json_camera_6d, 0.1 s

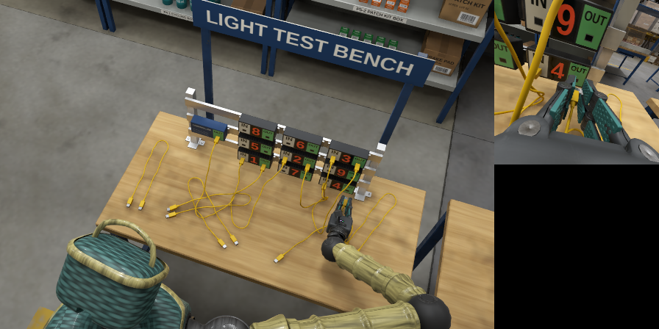R 368 150 1887, 30 -62 73, 94 30 -14, 15. Base. Camera 2591, 3 -54 -84
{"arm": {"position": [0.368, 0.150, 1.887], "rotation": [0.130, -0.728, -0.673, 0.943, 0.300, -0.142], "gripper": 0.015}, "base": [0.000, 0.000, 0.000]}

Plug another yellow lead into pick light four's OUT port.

{"arm": {"position": [0.372, 0.137, 1.896], "rotation": [0.129, -0.729, -0.672, 0.943, 0.300, -0.145], "gripper": 0.006}, "base": [0.000, 0.000, 0.000]}
